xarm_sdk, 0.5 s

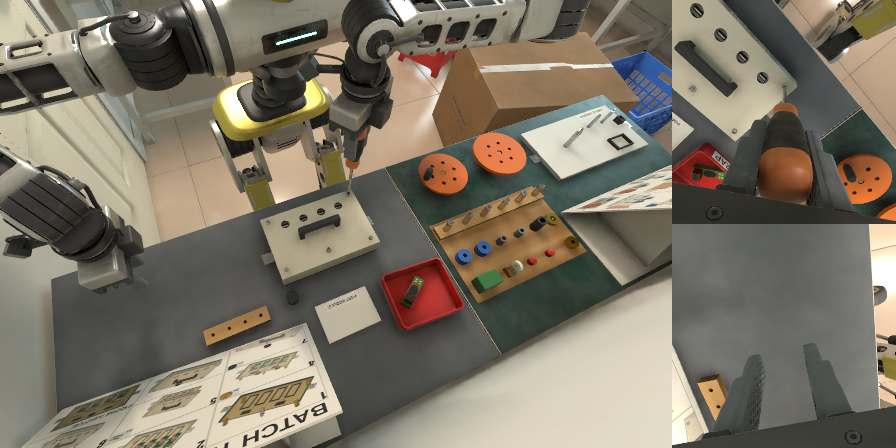R 291 -391 912, 0 0 -100, -100 8 0, 32. L 282 28 1004, 1 1 -100, -49 87 0, 29. Base. Camera 607 -212 1451, -40 26 -88, 48 88 5
right.set_servo_cartesian([291.0, -391.3, 912.3, -179.9, -0.1, -94.7])
right.set_gripper_position(250)
left.set_servo_cartesian([282.3, 28.0, 1004.1, 180.0, 0.6, -150.9])
left.set_gripper_position(222)
base.move(0.0, 0.0, 0.0)

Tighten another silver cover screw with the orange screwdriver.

right.set_servo_cartesian([291.2, -391.0, 912.1, -180.0, -0.1, -94.7])
left.set_servo_cartesian([283.2, 26.1, 1001.0, 180.1, 0.6, -219.7])
left.set_gripper_position(10)
